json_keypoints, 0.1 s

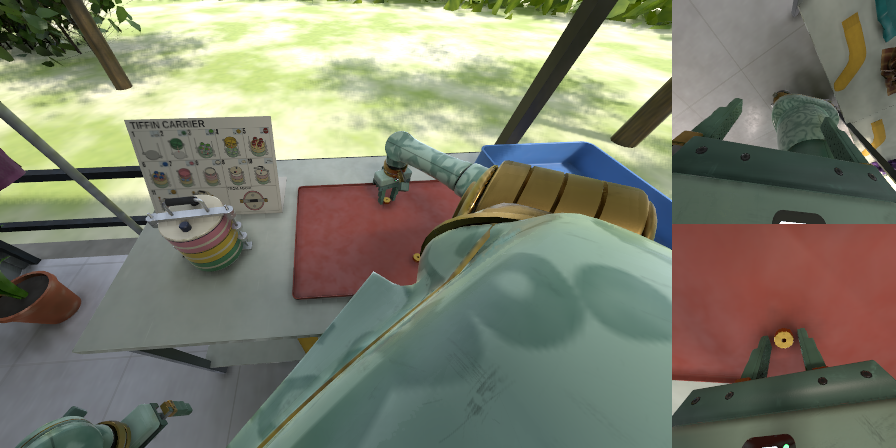R 335 -601 823, 1 -1 -100, 47 89 -1, 38. L 343 218 769, 0 0 -100, 0 -100 0, 110. Base. Head -50 52. Camera 109 -58 1385, 40 -47 -78, -76 -65 0
{"right": {"points": [334.1, -599.2, 943.1, 321.9, -626.3, 823.3, 348.9, -575.0, 823.0]}, "left": {"points": [343.0, 217.7, 889.0, 342.9, 152.8, 769.0, 342.9, 282.8, 769.1]}, "base": [0.0, 0.0, 0.000], "head": [-0.866, 0.899]}

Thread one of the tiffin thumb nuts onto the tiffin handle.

{"right": {"points": [333.6, -598.4, 943.7, 321.5, -625.7, 823.9, 348.5, -574.4, 823.5]}, "left": {"points": [343.0, 217.7, 889.1, 342.9, 152.8, 769.1, 342.9, 282.8, 769.1]}, "base": [-0.1, -0.1, 0.000]}
